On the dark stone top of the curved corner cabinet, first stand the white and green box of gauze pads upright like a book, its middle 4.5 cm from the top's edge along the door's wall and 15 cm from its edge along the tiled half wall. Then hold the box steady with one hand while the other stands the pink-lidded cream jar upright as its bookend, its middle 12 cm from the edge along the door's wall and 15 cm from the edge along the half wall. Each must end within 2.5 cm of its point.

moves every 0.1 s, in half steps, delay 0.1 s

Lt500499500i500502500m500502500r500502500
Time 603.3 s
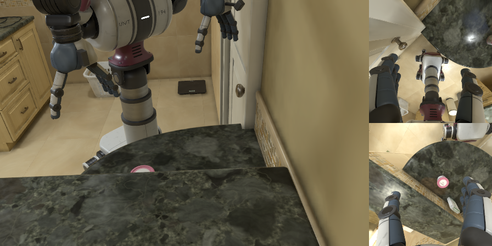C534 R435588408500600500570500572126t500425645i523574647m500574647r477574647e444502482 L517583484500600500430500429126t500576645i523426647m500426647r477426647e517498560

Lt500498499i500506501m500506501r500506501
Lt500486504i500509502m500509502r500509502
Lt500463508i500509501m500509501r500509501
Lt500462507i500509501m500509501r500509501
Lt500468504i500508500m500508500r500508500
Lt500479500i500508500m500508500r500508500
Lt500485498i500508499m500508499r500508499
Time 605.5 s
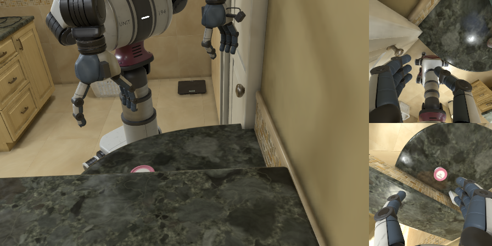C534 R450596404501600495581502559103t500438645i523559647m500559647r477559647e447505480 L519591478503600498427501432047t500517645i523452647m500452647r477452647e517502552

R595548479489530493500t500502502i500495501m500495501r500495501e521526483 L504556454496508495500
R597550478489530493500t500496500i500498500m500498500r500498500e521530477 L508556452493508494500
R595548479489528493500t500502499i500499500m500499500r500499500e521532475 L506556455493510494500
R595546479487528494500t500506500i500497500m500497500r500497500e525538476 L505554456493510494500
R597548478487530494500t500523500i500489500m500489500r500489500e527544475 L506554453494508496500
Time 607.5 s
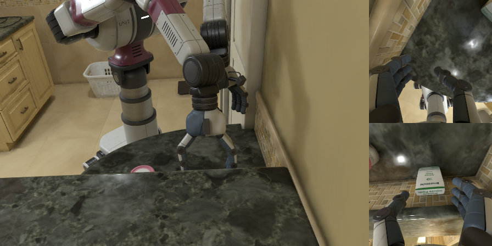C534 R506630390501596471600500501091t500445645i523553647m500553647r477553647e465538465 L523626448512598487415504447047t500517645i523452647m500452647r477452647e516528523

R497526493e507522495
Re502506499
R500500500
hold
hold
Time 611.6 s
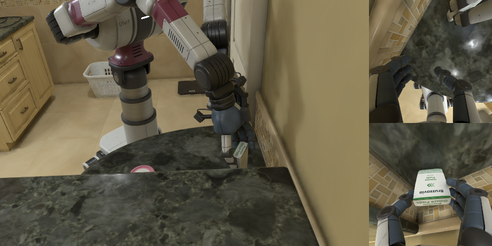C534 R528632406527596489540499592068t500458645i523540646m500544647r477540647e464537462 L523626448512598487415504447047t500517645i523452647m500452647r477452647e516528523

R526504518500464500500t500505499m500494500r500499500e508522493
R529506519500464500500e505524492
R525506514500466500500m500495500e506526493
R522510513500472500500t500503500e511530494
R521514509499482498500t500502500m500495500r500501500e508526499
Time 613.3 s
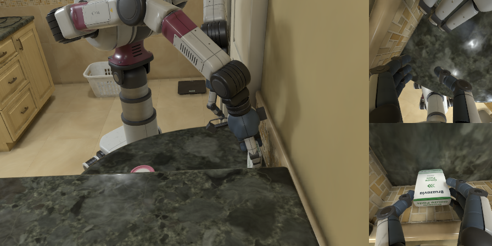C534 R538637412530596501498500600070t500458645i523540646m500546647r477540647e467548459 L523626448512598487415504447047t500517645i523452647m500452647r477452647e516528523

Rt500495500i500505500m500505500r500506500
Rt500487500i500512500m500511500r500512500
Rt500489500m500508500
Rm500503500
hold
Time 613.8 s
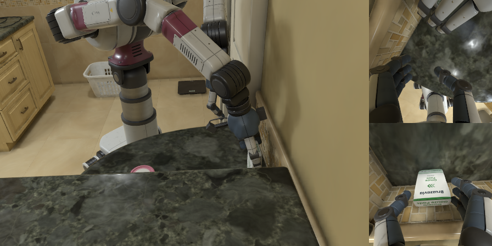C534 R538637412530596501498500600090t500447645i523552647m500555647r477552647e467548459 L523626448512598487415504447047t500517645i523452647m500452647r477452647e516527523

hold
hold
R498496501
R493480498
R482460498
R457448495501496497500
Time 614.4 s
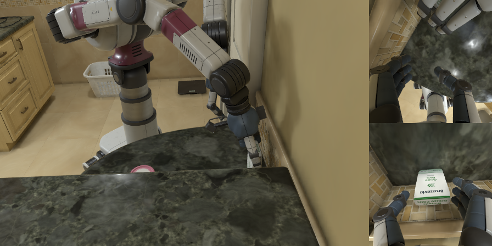C534 R538635412530595501498500600091t500445645i523554647m500554647r477554647e466547460 L523626448512598487415504447047t500517645i523452647m500452647r477452647e516528523

R433446493502492495500
R415462491503490492500e449420489
R404480489503488490500e442432481
R399492487503486490500e439444474
R396496486503484490500e429452465
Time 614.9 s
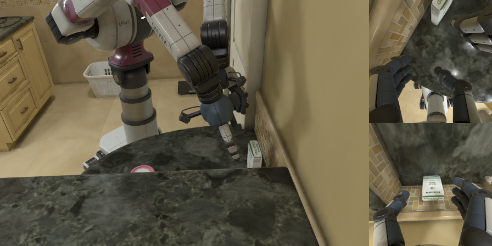C534 R520625410535594504491499600092t500445645i523554647m500554647r477554647e455527458 L523626448512598487415504447047t500517645i523452647m500452647r477452647e516528523

R396500486504484488500e420464453
R397506488504484488500e413474450
R399510487503484490500e410484449
R400514489503484490500
R401520486503486490500e424500458
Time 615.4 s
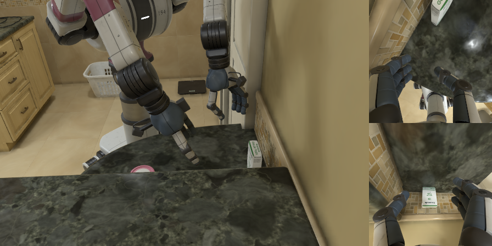C534 R493625407544589512477498597092t500445645i523554647m500554647r477554647e433518446 L523626448512598487415504447047t500517645i523452647m500452647r477452647e516528524

R401526486503486490500e429510460 L501500497499502498500
R403528486503486490500 L506500483495510493500
R403528487503484490500e429520465 L512500463491520488500
R410526487503486490500e445520474 L515500449488526485500
R419524490503488490500 L520500445485530484500
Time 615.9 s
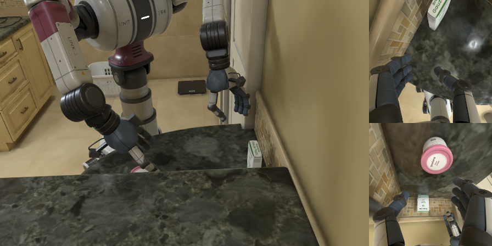C534 R467631403551584521464499593092t500445645i523554647m500554647r477554647e412521434 L524626444516597483412506453047t500517645i523452647m500452647r477452647e515529522

R438518494502490493500 L521498443485532482500
R455512494501494497500e479512489 L520498439485530482500
R477506496e499504496 L520498439485528482500e503530486
R493502498500500500500e504502499 L520500445485526484500e516534492
L518500457489522487500
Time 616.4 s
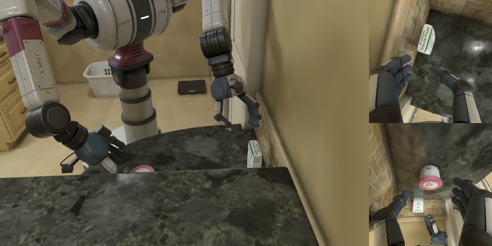C534 R452635401553581526457500590092t500445645i523554647m500554647r477554647e403525430 L529625428523591466404516478047t500517645i523452647m500452647r477452647e514535518

L511500468493516492500
R500500500 L504498481494508496500
hold
hold
hold
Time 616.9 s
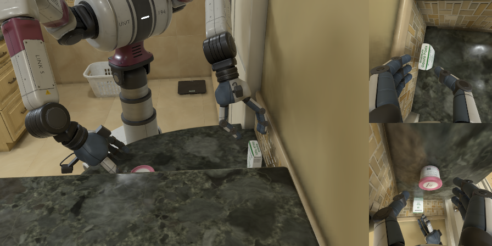C534 R452635401554581525457500590092t500445645i523554647m500554647r477554647e404524430 L532625421524587457403522488047t500517645i523452647m500452647r477452647e516540517

hold
L500502500e519512504
Le535524508
L502500499500500500500e542530514
Le540536510
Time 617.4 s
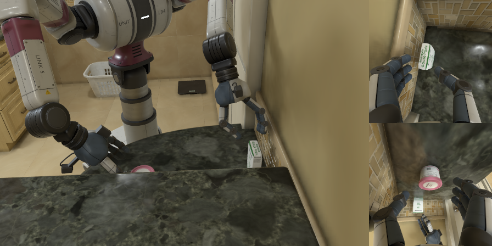C534 R452635401554581525457500590092t500445645i523554647m500554647r477554647e404524430 L532625421525587457403522488047t500517645i523452647m500452647r477452647e520542518

L500500500e538538511
R503502501e500500500 L500502500e533542509
R513520506 L506520493e520546501
R523540510 L513536484
R528552513 L511548479
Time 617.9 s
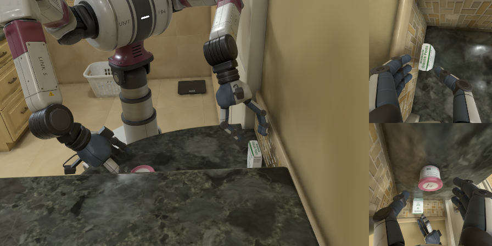C534 R454638402553581525457500590092t500445645i523554647m500554647r477554647e404525430 L533628420525587458403522488047t500517645i523452647m500452647r477452647e528553520

R528550513 L504548477e485550482
R524542512 L499540481e486548486
R519530510 L501530487e487534488
R510516505 L499516492
hold
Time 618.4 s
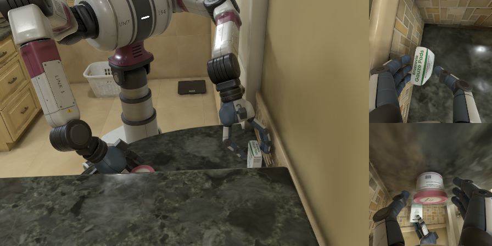C534 R460649405553581526457500590092t500445645i523554647m500554647r477554647e408534426 L534638415525587458403522488047t500517645i523452647m500452647r477452647e525564516

R500500500
hold
Lt500498501i500504500m500504500r500504500
Lt500493497
Li500504500m500504500r500504500
L500500500t500493497i500504500m500504500r500504500
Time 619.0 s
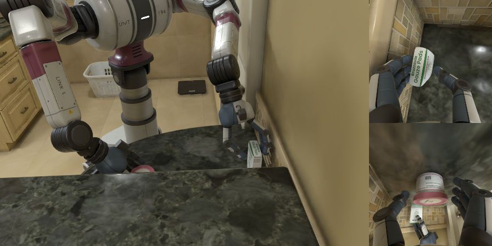C534 R460649405554581525457500590092t500445645i523554647m500554647r477554647e409534426 L534638415525587457403522488041t500513644i523455647m500455647r477455647e524565516

Lt500494498i500504500m500504500r500504500
Li500504500m500504500r500504500
Lt500495499i500504500m500504500r500504500
Lt500495499i500504500m500504500r500504500
Lt500495498i500504500m500504500r500504500
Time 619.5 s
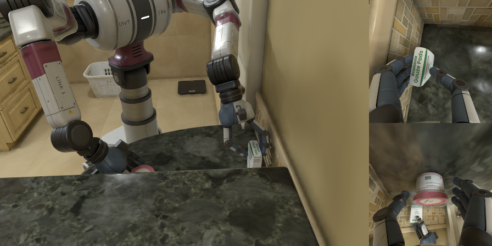C534 R460649405554581525457500590092t500445645i523554647m500554647r477554647e409534426 L534638415525587457403522488029t500506642i523460647m500460647r477460647e524565516

Lt500495498i500504500m500504500r500504500
Lt500495498i500504500m500504500r500504500
Li500504500m500504500r500504500
hold
Rt500505500i500497500m500498500r500497500 Li500504500m500504500r500504500
Rt500513500i500488500m500490500r500489500
Ri500488500m500489500r500489500
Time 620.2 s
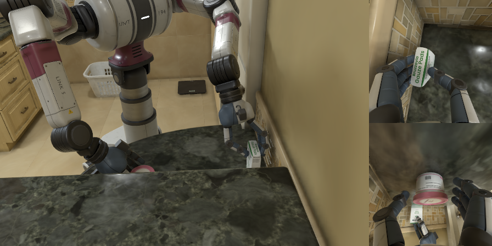C534 R460649405554581525457500590091t500445645i523553647m500554647r477553647e409534426 L534638415525587457403522488022t500503641i523463647m500463647r477463647e524565516

Ri500488500m500489500r500489500 Li500504500m500504500r500504500
Ri500495500m500489500r500490500
Rt500503500i500495500m500496500r500495500
Rt500504500i500495500m500495500r500495500
Rt500495500i500499500m500499500r500499500
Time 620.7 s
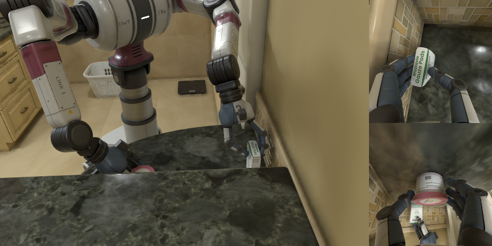C534 R460649405554581525457500590064t500457645i523540647m500539647r477539647e409534426 L534638415525587457403522488022t500503641i523464648m500464648r477464648e524565516

Rt500500499i500499500m500497500r500497500
Rt500505499i500497500m500495499r500495499
Rt500510499i500495500m500494499r500493499
R500496500i500495499
R500488500t500513499i500492499m500491499r500489499
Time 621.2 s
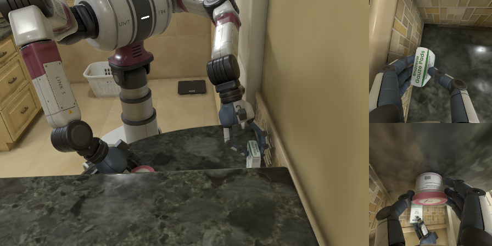C534 R460649405553581525457500590060t500458645i523536647m500536647r477537647e409534426 L534638415525587457403522488022t500503641i523464648m500464648r477464648e524565516

R500482500i500493499m500490499r500488499
R500480500m500489499
R500486500t500512498r500488498
Rt500511499i500498500m500491499
R500498500t500510499i500499500r500489499
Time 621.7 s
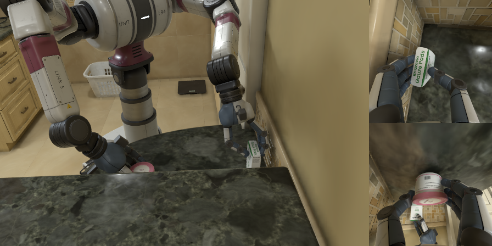C534 R460646405554581525457500590058t500459645i523529646m500535647r477536647e408531427 L534638415525587457403522488022t500503641i523464648m500464648r477464648e524565516

Rt500509499m500492499r500490499
R504498500t500508499i500500501r500491499
R531500503i500501500m500493499
R562500505
R586500506i500499500
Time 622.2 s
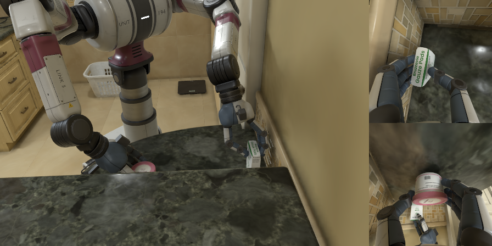C534 R463646405554581525457500590058t500459645i523530646m500535647r477536647e410531427 L534638415525587458403522488022t500503641i523464648m500464648r477464648e524565516

R597500508
R602500509t500509499i500498500m500492499e564518512
R602498509e561520513
R602498509
R602500509
